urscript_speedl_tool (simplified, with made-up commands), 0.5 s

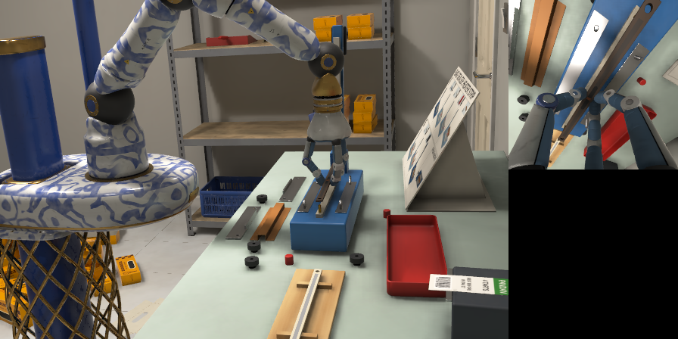R 136 392 1242, 0 100 -1, 97 0 -26, 8, tips 0 -19 147, 7 6 144, -5 6 145. Base. Camera 1367, -2 28 96, 100 7 0

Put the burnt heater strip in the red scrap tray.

speedl(in_tool([-0.087, 0.108, -0.013, -0.17, 0.00, -0.02]), a=5)
rq_move(255)
set_thumb([0.000, 0.000, 0.000])
set_index([0.000, 0.000, 0.000])
set_middle([0.000, 0.000, 0.000])
set_base([0.000, 0.000, 0.000])
